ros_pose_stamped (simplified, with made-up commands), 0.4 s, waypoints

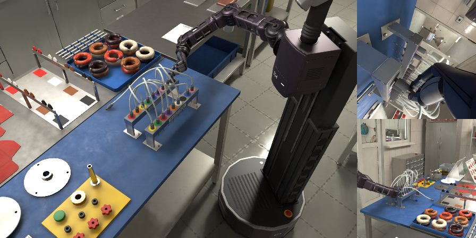R 501 -295 147, 87 43 -24, -44 90 0, 0, tips 13 31 105, 22 42 106, 2 41 105, -8 34 48, -18 34 44. Base. Camera 758 843 1077, -17 -66 -73, -97 25 0
pose: {position: {x: 0.5007, y: -0.2953, z: 0.1471}, orientation: {x: -0.178, y: 0.767, z: 0.140, w: 0.601}}
gripper: {position: 0.0000}
thumb: {thumb_x: 0.0129, thumb_y: 0.0314, thumb_z: 0.1046}
index: {index_x: 0.0218, index_y: 0.0423, index_z: 0.1056}
middle: {middle_x: 0.0016, middle_y: 0.0406, middle_z: 0.1054}
ring: {ring_x: -0.0079, ring_y: 0.0339, ring_z: 0.0482}
little: {little_x: -0.0178, little_y: 0.0336, little_z: 0.0435}
base: {forward: 0.0000, left: 0.0000, turn_left: 0.000}

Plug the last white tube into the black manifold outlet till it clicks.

pose: {position: {x: 0.4992, y: -0.2982, z: 0.1304}, orientation: {x: -0.178, y: 0.767, z: 0.139, w: 0.600}}
thumb: {thumb_x: 0.0152, thumb_y: 0.0513, thumb_z: 0.0965}
index: {index_x: 0.0161, index_y: 0.0298, index_z: 0.1000}
middle: {middle_x: 0.0045, middle_y: 0.0315, middle_z: 0.1003}
ring: {ring_x: -0.0089, ring_y: 0.0351, ring_z: 0.0470}
little: {little_x: -0.0176, little_y: 0.0341, little_z: 0.0430}
base: {forward: 0.0001, left: 0.0001, turn_left: 0.000}
